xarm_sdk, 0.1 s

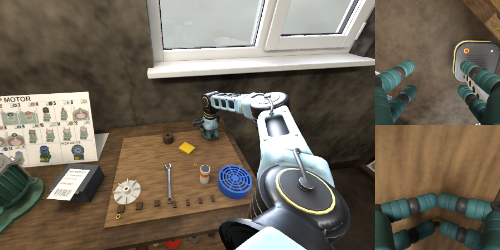R 437 -610 7, 0 0 -100, 89 -46 0, 0, tips 19 -6 108, 19 7 108, -19 9 109, -19 -10 109. L 303 400 241, 0 0 -100, 0 -100 0, 56, tips 19 36 131, 19 -36 131, -19 -37 131, -19 36 131. Base. Head -49 37. Camera 108 -66 573, 52 -60 -61, -76 -65 0
right.set_servo_cartesian([437.2, -609.8, 7.0, -179.8, 0.0, 62.4])
right.set_gripper_position(0)
right.move_thumb(18.5, -6.2, 108.5)
right.move_index(18.6, 6.6, 108.5)
right.move_middle(-18.6, 9.2, 109.3)
right.move_ring(-18.6, -10.2, 109.0)
left.set_servo_cartesian([303.0, 399.7, 241.4, 179.8, -0.2, 0.1])
left.set_gripper_position(428)
left.move_thumb(18.8, 36.0, 131.0)
left.move_index(18.6, -36.4, 130.9)
left.move_middle(-18.6, -36.5, 130.9)
left.move_ring(-18.6, 36.3, 131.0)
base.move(0.0, 0.0, 0.0)
head.move(-49.4, 37.5)

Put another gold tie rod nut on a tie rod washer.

right.set_servo_cartesian([437.4, -609.3, 9.4, -179.8, -0.1, 62.4])
right.move_thumb(18.5, -4.6, 108.5)
right.move_index(18.6, 4.2, 106.8)
right.move_middle(-18.6, 4.8, 107.3)
right.move_ring(-18.6, -6.3, 107.1)
left.set_servo_cartesian([303.0, 399.3, 241.5, 179.9, -0.2, 0.1])
left.set_gripper_position(427)
left.move_thumb(18.8, 36.2, 131.0)
left.move_index(18.6, -36.6, 130.9)
left.move_middle(-18.6, -36.7, 130.9)
left.move_ring(-18.6, 36.1, 131.0)
base.move(0.0, 0.1, 0.0)
head.move(-49.3, 37.5)
